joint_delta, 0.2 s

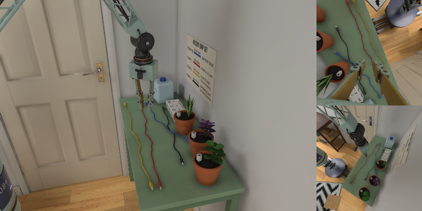R joints -22 42 105 8 31 -43, 737 320 206, 1 8 -100, -85 53 4, 31. Torso joints 232. Camera 572 -754 776, 19 86 -47, 97 -22 -3

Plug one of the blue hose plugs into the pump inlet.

R469526463534497417500
